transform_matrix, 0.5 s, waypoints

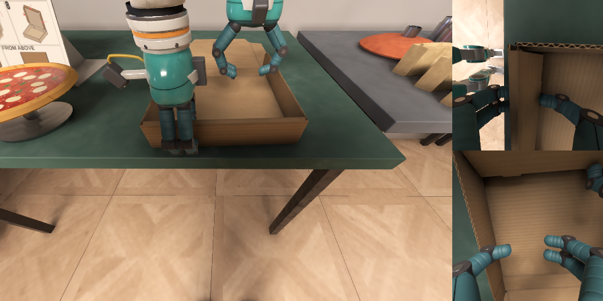R 525 -45 63, 0 0 -100, -2 100 0, 46, tips 0 -32 129, 12 31 131, -12 30 131. L 389 67 11, 0 -1 -100, 100 3 -1, 30, tips 0 25 129, 12 -23 130, -12 -23 130. Base. Head 0 50. Camera 185 0 217, 64 0 -77, 0 -100 0
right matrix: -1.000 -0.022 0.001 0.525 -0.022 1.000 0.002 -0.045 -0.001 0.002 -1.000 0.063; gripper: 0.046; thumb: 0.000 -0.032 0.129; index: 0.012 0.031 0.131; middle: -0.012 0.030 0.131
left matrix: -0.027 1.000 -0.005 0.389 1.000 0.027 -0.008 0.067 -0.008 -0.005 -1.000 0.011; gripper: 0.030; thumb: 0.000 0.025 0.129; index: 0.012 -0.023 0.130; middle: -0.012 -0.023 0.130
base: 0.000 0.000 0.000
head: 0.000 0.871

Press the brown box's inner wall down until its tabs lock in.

right matrix: -0.960 -0.277 0.050 0.509 -0.279 0.959 -0.039 -0.045 -0.037 -0.051 -0.998 0.079; middle: -0.012 0.031 0.131
left matrix: -0.026 1.000 -0.008 0.389 1.000 0.026 -0.008 0.067 -0.008 -0.008 -1.000 0.010; gripper: 0.010; thumb: 0.000 0.018 0.127; index: 0.012 -0.016 0.128; middle: -0.012 -0.016 0.128
